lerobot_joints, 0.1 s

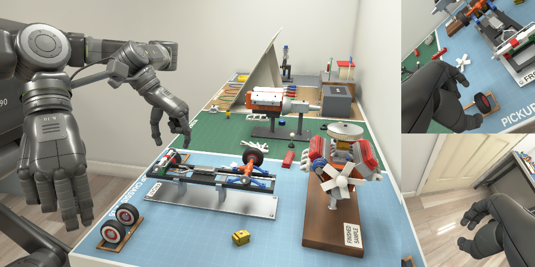R joints 137 52 -125 114 -107 88 -72, 513 -321 912, 0 0 -100, 62 -78 0, 19, tips 15 30 124, 24 64 125, 6 64 125, -10 40 66, -22 40 59. L joints 92 33 -81 119 49 -94 83, 493 69 848, 0 -1 -100, -100 0 0, 35, tips 15 -12 124, 15 -81 125, 6 -43 74, -10 -40 66, -21 -39 59. Torso joints 174. Base. Camera 790 -640 1181, -28 88 -38, 96 29 -2
{"right_j1.pos": 137.5, "right_j2.pos": 52.3, "right_j3.pos": -125.0, "right_j4.pos": 113.5, "right_j5.pos": -107.1, "right_j6.pos": 88.5, "right_j7.pos": -71.8, "right_grip.pos": 20, "right_thumb_x.pos": 15.1, "right_thumb_y.pos": 29.9, "right_thumb_z.pos": 124.4, "right_index_x.pos": 24.0, "right_index_y.pos": 63.5, "right_index_z.pos": 125.0, "right_middle_x.pos": 6.1, "right_middle_y.pos": 64.3, "right_middle_z.pos": 125.2, "right_ring_x.pos": -9.8, "right_ring_y.pos": 40.1, "right_ring_z.pos": 65.7, "right_little_x.pos": -21.6, "right_little_y.pos": 39.5, "right_little_z.pos": 59.4, "left_j1.pos": 91.5, "left_j2.pos": 32.6, "left_j3.pos": -80.5, "left_j4.pos": 119.4, "left_j5.pos": 48.7, "left_j6.pos": -93.5, "left_j7.pos": 82.5, "left_grip.pos": 36, "left_thumb_x.pos": 15.0, "left_thumb_y.pos": -12.4, "left_thumb_z.pos": 124.3, "left_index_x.pos": 14.9, "left_index_y.pos": -81.3, "left_index_z.pos": 125.2, "left_middle_x.pos": 6.3, "left_middle_y.pos": -43.5, "left_middle_z.pos": 73.8, "left_ring_x.pos": -10.2, "left_ring_y.pos": -40.0, "left_ring_z.pos": 65.9, "left_little_x.pos": -21.2, "left_little_y.pos": -39.4, "left_little_z.pos": 59.4, "t1.pos": 174.0, "forward.pos": 0.0, "left.pos": 0.0, "turn_left.pos": 0.0}

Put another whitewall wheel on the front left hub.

{"right_j1.pos": 137.5, "right_j2.pos": 52.2, "right_j3.pos": -125.0, "right_j4.pos": 113.5, "right_j5.pos": -107.1, "right_j6.pos": 88.5, "right_j7.pos": -71.8, "right_grip.pos": 20, "right_thumb_x.pos": 15.2, "right_thumb_y.pos": 29.9, "right_thumb_z.pos": 124.4, "right_index_x.pos": 24.0, "right_index_y.pos": 63.6, "right_index_z.pos": 125.0, "right_middle_x.pos": 6.1, "right_middle_y.pos": 64.1, "right_middle_z.pos": 125.2, "right_ring_x.pos": -9.8, "right_ring_y.pos": 40.2, "right_ring_z.pos": 65.8, "right_little_x.pos": -21.4, "right_little_y.pos": 39.5, "right_little_z.pos": 59.4, "left_j1.pos": 89.0, "left_j2.pos": 32.0, "left_j3.pos": -82.3, "left_j4.pos": 118.9, "left_j5.pos": 45.4, "left_j6.pos": -92.5, "left_j7.pos": 83.8, "left_grip.pos": 37, "left_thumb_x.pos": 15.1, "left_thumb_y.pos": -12.1, "left_thumb_z.pos": 124.3, "left_index_x.pos": 15.5, "left_index_y.pos": -80.9, "left_index_z.pos": 125.3, "left_middle_x.pos": 6.3, "left_middle_y.pos": -44.0, "left_middle_z.pos": 73.8, "left_ring_x.pos": -10.3, "left_ring_y.pos": -39.9, "left_ring_z.pos": 65.8, "left_little_x.pos": -20.9, "left_little_y.pos": -39.4, "left_little_z.pos": 59.5, "t1.pos": 173.9, "forward.pos": 0.0, "left.pos": -0.1, "turn_left.pos": 0.0}
